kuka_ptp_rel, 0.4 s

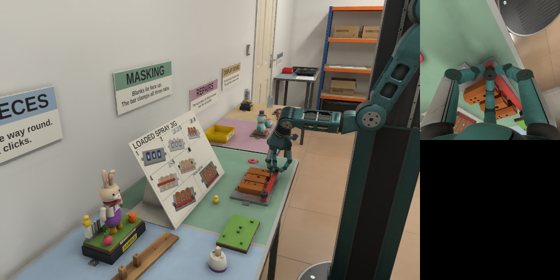R joints 90 11 78 -34 -71 -110, 26 -397 46, 4 -2 -100, 89 45 3, 22, tips 0 -19 152, 16 10 152, -17 10 152. Torso joints 811. Base. Camera 1179 -212 601, -86 -36 -36, -39 92 0

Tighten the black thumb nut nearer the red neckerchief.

PTP_REL {A1 0.33, A2 11.35, A3 -17.10, A4 2.04, A5 -25.27, A6 41.25}
GRIP(6.7)
